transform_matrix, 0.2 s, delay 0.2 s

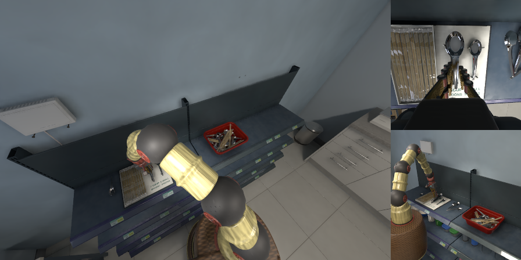R 514 417 73, 14 -3 -99, 31 -95 7, 15. Base. Camera 55 183 956, 65 -14 -75, -20 -98 1
matrix: 0.940 0.311 0.137 0.514 0.317 -0.948 -0.025 0.417 0.122 0.067 -0.990 0.073; gripper: 0.015
base: 0.000 0.000 0.000

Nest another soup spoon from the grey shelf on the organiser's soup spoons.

matrix: 0.942 0.309 0.133 0.515 0.315 -0.948 -0.031 0.422 0.116 0.071 -0.991 0.060; gripper: 0.010
